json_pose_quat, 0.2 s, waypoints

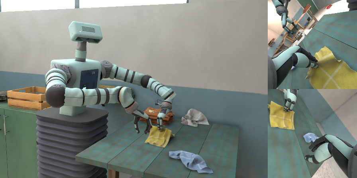R 526 -196 936, 0 0 -100, 88 48 0, 23, tips 13 22 104, 18 57 106, 4 57 105. L 536 71 873, 0 0 -100, 2 100 0, 0, tips 12 -32 106, 19 -43 106, 3 -41 107. Base. Camera 931 -1255 1324, -39 91 -16, 92 40 3
{"right": {"position": [0.526, -0.196, 0.936], "rotation": [0.001, 0.510, 0.860, 0.001], "gripper": 0.023, "thumb": [0.013, 0.022, 0.104], "index": [0.018, 0.057, 0.106], "middle": [0.004, 0.057, 0.105]}, "left": {"position": [0.536, 0.071, 0.873], "rotation": [0.002, 0.008, 1.000, -0.001], "gripper": 0.000, "thumb": [0.012, -0.032, 0.106], "index": [0.019, -0.043, 0.106], "middle": [0.003, -0.041, 0.107]}, "base": [0.000, 0.000, 0.000]}

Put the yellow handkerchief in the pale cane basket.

{"right": {"position": [0.525, -0.196, 0.936], "thumb": [0.013, 0.021, 0.104], "index": [0.018, 0.058, 0.106]}, "left": {"position": [0.536, 0.073, 0.891], "rotation": [0.001, 0.008, 1.000, -0.002], "thumb": [0.013, -0.049, 0.101], "index": [0.017, -0.035, 0.103], "middle": [0.004, -0.036, 0.104]}}
